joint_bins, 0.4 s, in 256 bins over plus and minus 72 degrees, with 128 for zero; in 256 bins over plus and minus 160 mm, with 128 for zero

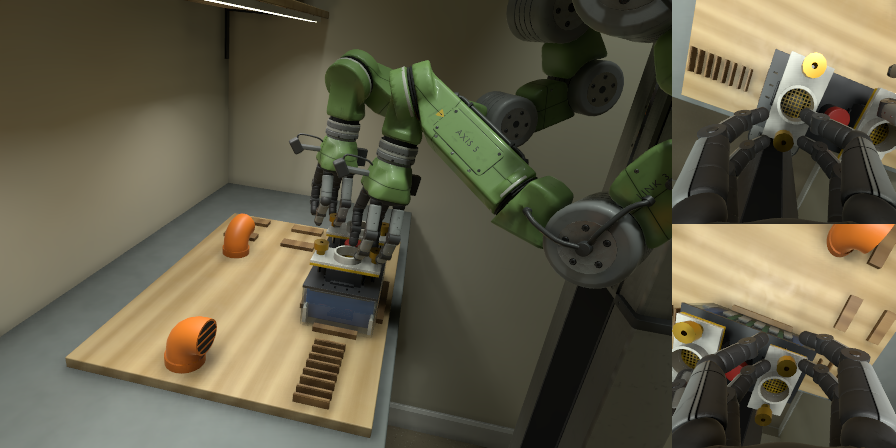R joints -24 -42 95 54 135 126 -133, 419 -51 158, 8 3 -100, 38 -92 0, 33, tips 18 -24 147, 18 25 147, -18 25 146, -18 -25 147. L joints -35 -47 65 100 54 -150 -158, 323 68 159, 14 5 -99, 32 -95 0, 33, tips 19 25 147, 18 -25 146, -18 -24 147, -18 24 146. Torso joints 819. Base. Camera 277 735 473, 14 -91 -39, -98 -19 10

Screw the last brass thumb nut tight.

129 129 126 129 126 132 127 42 128 133 128 128 122 128 128 124 128 128 133 128 132 119 135 128 124 137 159 67 128 128 128 128 128 128 128 128 128 128 128 128 126 128 128 128
